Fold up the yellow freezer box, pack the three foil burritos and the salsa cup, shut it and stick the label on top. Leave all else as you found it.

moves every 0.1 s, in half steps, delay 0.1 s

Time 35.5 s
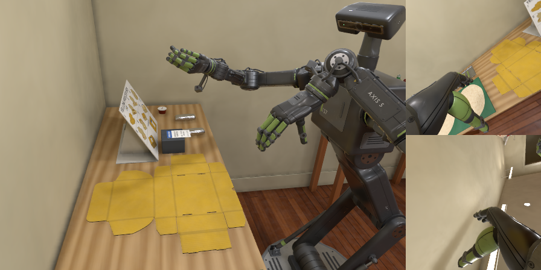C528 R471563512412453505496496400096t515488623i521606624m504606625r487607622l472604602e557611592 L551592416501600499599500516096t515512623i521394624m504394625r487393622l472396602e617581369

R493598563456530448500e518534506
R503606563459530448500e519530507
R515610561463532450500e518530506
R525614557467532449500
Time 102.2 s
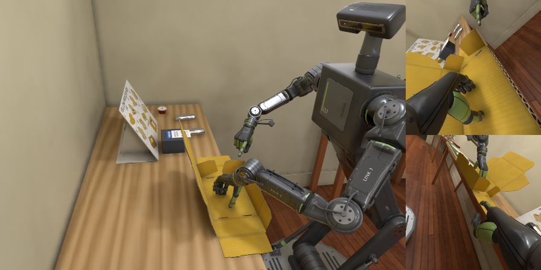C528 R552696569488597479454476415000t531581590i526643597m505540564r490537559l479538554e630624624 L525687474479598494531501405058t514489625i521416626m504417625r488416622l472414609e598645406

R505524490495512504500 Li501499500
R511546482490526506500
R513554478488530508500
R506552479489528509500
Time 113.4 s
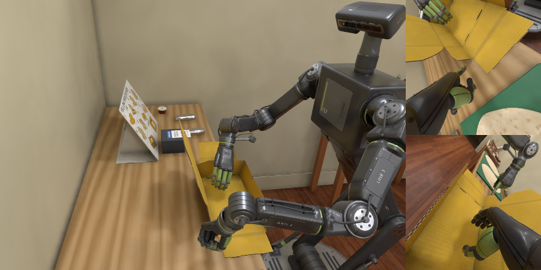C528 R521680492479598500502500400057t515511624i521583625m504583625r488584621l473585609e574649572 L508678398470588462519467408000t532419591i527356597m505463567r491470566l483473575e597636396

L504496502498502501500i500497496r500497497l501499497
Li500499499l501499497
Lm500499499r499497498l501499497
R500506503 L496510527500498500500r499497498l501499497
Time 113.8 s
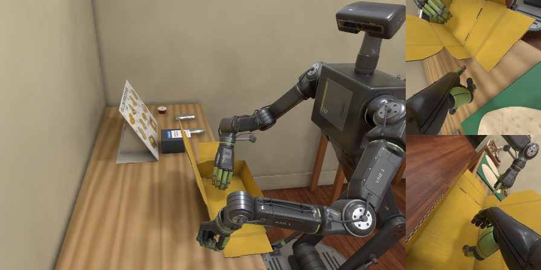C528 R521680492479598500502500400057t515511624i521583625m504583625r488584621l473585609e574649573 L507678398469587462518466408000t532419591i527354594m505460564r491466562l483472571e597636396

R500518503 L493528566r499497498l501499497
R503526503 L494528568r499498498l500499497
R503528503 L499512533l500499497
R501528502 Lr500499499l500499497
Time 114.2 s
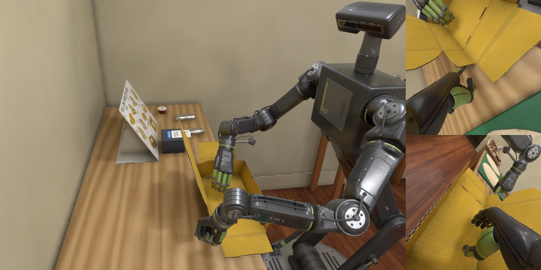C528 R521685492479598500502500400057t515511624i521583625m504583625r488584621l473585609e576650572 L506683408470587461519466408000t532419591i527354594m505460564r490463559l482471567e596639401

R502528499 Li500499498l501498497
R503520500500498500500 Li500499499l501498497
R502520506i501502501 Li500501500l500498497
Rt500500501i501503501 Li500503503l500499497
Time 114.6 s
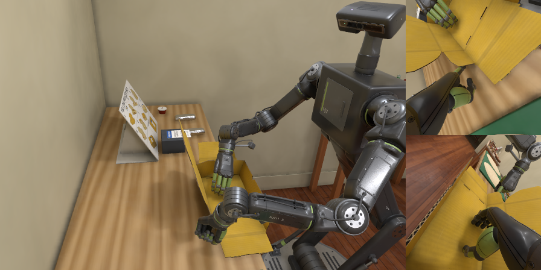C528 R521688491479598498503499400056t515511624i520581624m504583625r488584621l473585609e576651572 L506683408470587461519466408000t532419591i527353593m505460564r490462558l482469563e596639401

Ri502504501 Li500504504l500498497
Ri502504501 Li500504505l500498497
Li500501502l500498497
Ri502505501 Li500499500l500498497
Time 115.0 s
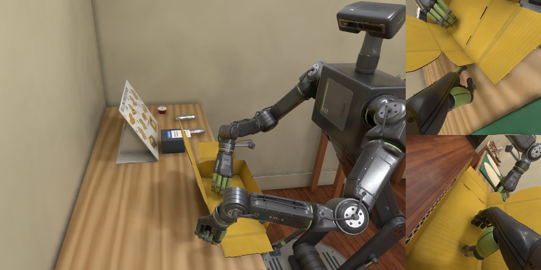C528 R521687491479598499503499400056t515511624i521581625m504583625r488584621l473585609e576650572 L506683408470587462519466408000t532419591i527358598m505460564r490462558l481467560e595639401

L500498500
Rt499499500i502506501 Ll500498498
Li500499498l500498498
Ri501507501 Li500498497
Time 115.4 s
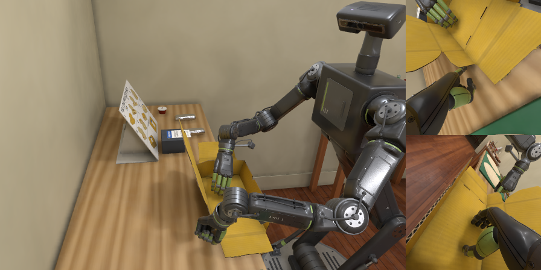C528 R521687492479598498503499400056t516511625i521581625m504583625r488584621l473585609e576650572 L506683408470587462519466408000t532419591i527356597m505460564r490462558l480465557e595639401

Rt499498500 Li500497496l499498498
L507498502500498500500
Ri502508500 L534492503503490497500
Rt498498500 L560488506506482492500i501497495
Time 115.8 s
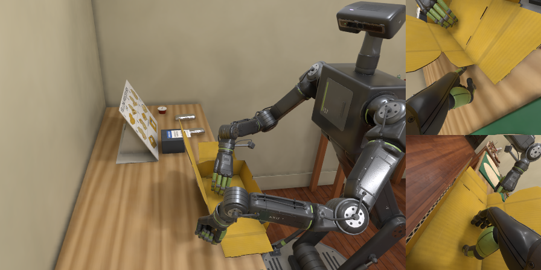C528 R521687492479598498503498400055t516511624i521581626m504583625r488584621l473585609e576651572 L507683408471587461521466408000t532419591i527355596m505460564r490462558l479463555e598640400

Ri502509500 L570488514508478491500i501496495
L568490524508474491500i502496495
Rt498497500i501510500 L561490532506472492500i502496495e543524498
L556488539506470492500i502497494
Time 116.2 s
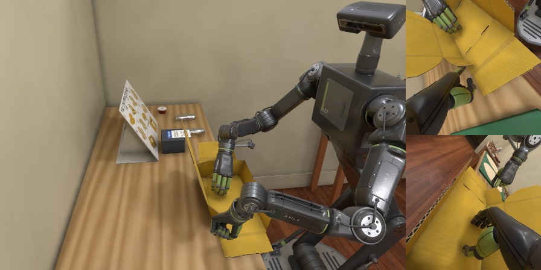C528 R521687492479598498503498400056t515511624i521581626m504583625r488584621l473585609e576651572 L523681412483591462535469412000t532419591i527352591m505460564r490462558l479463554e609645397

L549484548505468490500i501497495
Ri502510500 L538480554502466487500i501502502
Ri502511500 L528480558502466487500i499509511
L519480560502466490500i499509511
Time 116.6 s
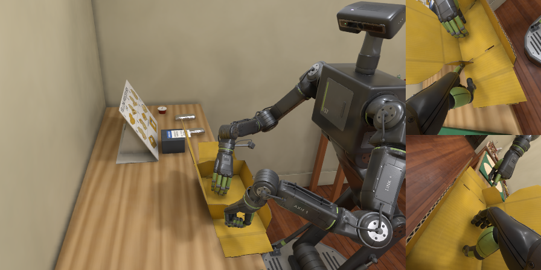C528 R521687492479598498503498400056t514511624i521581625m504583625r488584621l473585609e576651572 L533677423499592462554468422000t532419591i527353592m505460564r490462558l479463554e611648400

Ri502511500 L512482561502466490500i499507508
Rt500497500i502511500 L502484561501464489500i500504505
Ri502511500 L492488559501464489500i500500501
L484490555502466490500i501496496
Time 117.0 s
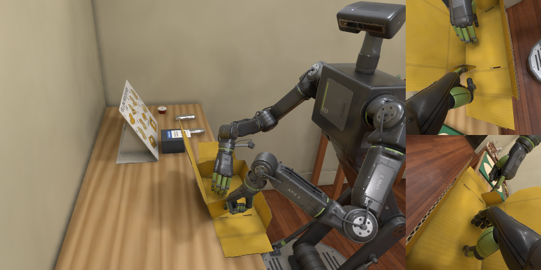C528 R521687492479598498503498400057t514511624i521582625m504583625r488584621l473585609e576651572 L536674436516592465571464439000t532419591i526363604m505460564r490462558l479463554e604651410

Ri502512500 L477494551502466493500i501490489
L474498543500470494500
Rt501497500 L473502533500476494500i501492490
L475504524502482496500i500496495
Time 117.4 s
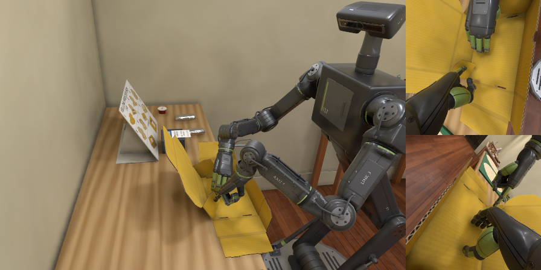C528 R521687492479598497503498400057t514511624i521582625m504583625r488584621l473585609e576651572 L532673446528591471581461456000t532419591i527355596m505460564r490462558l479463554e597651418

L480504514502488499500i500497494
L487504506i500497495e490494503
Ri501512499 L493502501500498500500i499500500e492490491
L497500500i499507508e495492488
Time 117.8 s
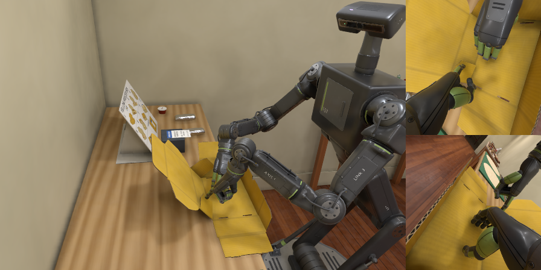C528 R521687492479598497503498400057t514511624i521583625m504583625r488584621l473585609e576651572 L527674450533591474584459464000t532419591i527351589m505460564r490462558l479463554e592649421

Li499509511
Rt502498501i501505500 Li499509511
Rt502505501i500499501m500499500
Rt502511500i500494501m500497500 L503500497500502500500
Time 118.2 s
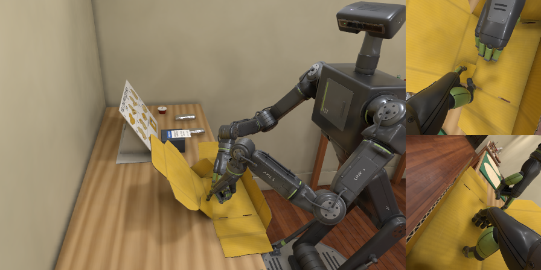C528 R521688492479598498503499400061t514510624i521589625m504583625r488584621l473585609e576651572 L527674450533591474584460464000t532419591i526359599m505460564r490462558l479463554e592649420

Rt502517498i499490500m500496499 L509496489501508502500i501497497
Rt502524497i500486500m500495499 L517492480500514503500i502492491
Rt503519497 L525492468498522504500i502492491
Rt502505499m499500500 L528492458498528507500i501495494
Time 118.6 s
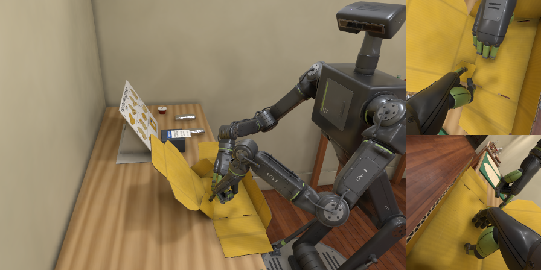C528 R521688491479598498503498400047t514521624i521587625m504579625r488584621l473585609e576651572 L529673447530591473582461459000t532419591i527358599m505460564r490462558l479463554e594649418

Rt500481502i500497500m500505501 L522494452499532508500i500496495
L515496450498534507500i499498497
Rt500482502i501497500 L508500451500530506500i499500500
Rt500482501 L503502458500526506500
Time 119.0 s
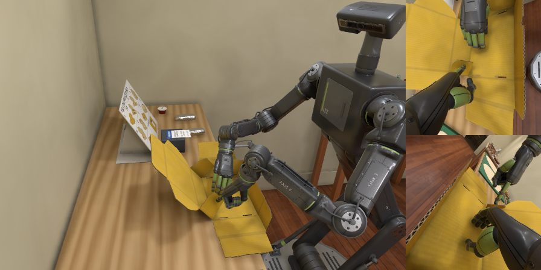C528 R521688491479598497503498400046t515523623i520584625m504582625r488584621l473585609e576651572 L534672435516592465571465439000t532419591i527353593m505460564r490462558l479463554e603648405

Rt501482501 L498502467498520504500
Rt501483501 L496502477498514504500i501500500
Rt502487501i501496501 L496502483500512503500
R502520512 L496504483500512503500
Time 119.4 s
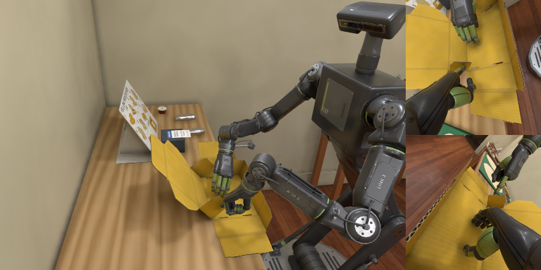C528 R521688491479598498503498400058t513510624i521585625m504582625r488584621l473585609e576651572 L533673428508593463562467429000t532419591i527354594m505460564r490462558l479463554e606646400

Rt503492500i501495501 L497502484500510503500
Rt503497500 L496504483498510504500i499500500
Rt503499499 L494504481498512504500
Rt503501500i500494500 L493504480500512503500
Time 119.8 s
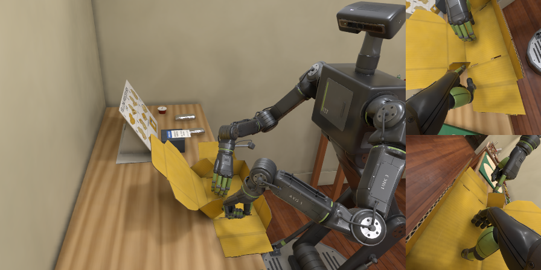C528 R521687491479598497503498400065t514503625i521585626m504582625r488584621l473585609e576651572 L532674424503593462558468425000t532419591i527354594m505460564r490462558l479463554e608645398

Rt503502500 L488506479502512506500
Rt503504500 L480510480506514510500
Rt504505500i500493500 L473516484511518517500
Rt504506500 L467518489515518521500
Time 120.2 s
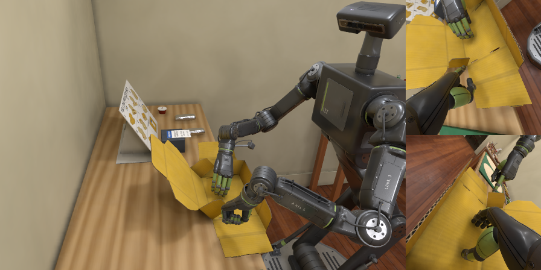C528 R521688491479598497504498400065t514504624i521585626m504582625r488584621l473585609e576651572 L529676420495593465551472419000t532419591i527354594m505460564r490462558l479463554e609644396

Rt504507500i501492500 L464520491517518523500
Rt504508500i501491500 L462522495518518524500
Rt504509501 L461524497521518524500
Rt503509501i500490500 L459524495521518524500
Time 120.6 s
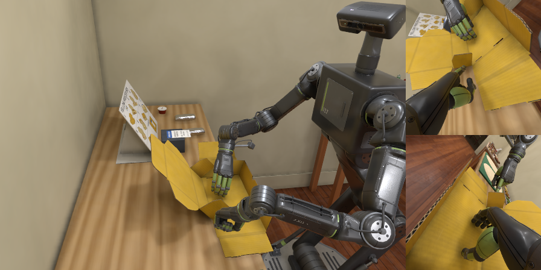C528 R521688491479598497504498400063t515506624i521585625m504582625r488584621l473585609e576651572 L519682418472594481540494409000t532419591i527354594m505460564r490462558l479463554e612646397

Rt503510501 L459524495519518526500
Rt503510500i500489499 L463520497518516524500
Rt503511500 L480512501510510515500
L493502501
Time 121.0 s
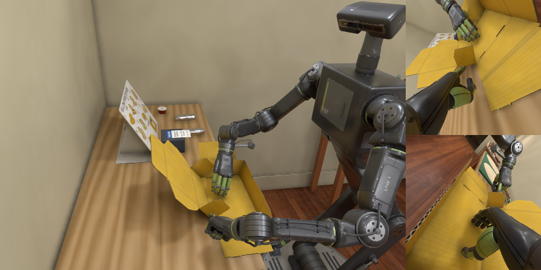C528 R521687491479598498503499400060t515508625i521583625m504582625r488584621l473585609e576651572 L510686417455589500528514405000t532419591i527354594m505460564r490462558l479463554e609648400

Rt502510500i500491500
hold
Ri500493500 L498502504
L479514510499502498500
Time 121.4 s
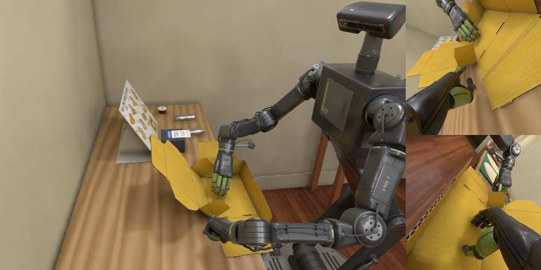C528 R521687491479598498503499400055t516512625i521581625m504582625r488584621l473585609e576650572 L509686417454589500527514405000t532419591i527354594m505460564r490462558l479463554e609648400

Rt502505499i501494500 L463524518
L465522530
Rt501502500i501495501 L476512536
L491500536
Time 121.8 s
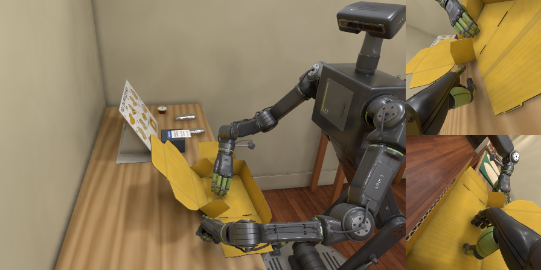C528 R521687491479598498503499400052t516515624i521580625m504582625r488584621l473585609e576651572 L503691422454589500526514405000t532419591i527354594m505460564r490462558l479463554e601647406

Rt500500501i501496501 L506492529
Rt500499500i501497500 L517486520
Rt500498500i501498500 L523482515i502497495
Rt500497500 L525482511i503497495
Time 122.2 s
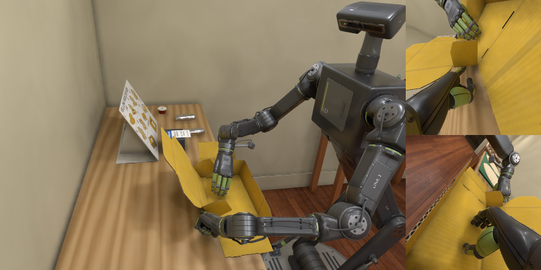C528 R521687491479598498503498400051t516515624i521580626m504582625r488584621l473585609e576651572 L504690427454589500527514405000t532419591i526355596m505460564r490462558l479463554e605649406

Rt499497501i501499500 L525482508i504497495
Rt499496501i501500500 L520484504
Rt499495501 L512488505
Rt499494500i501501500 L504494505i501496495
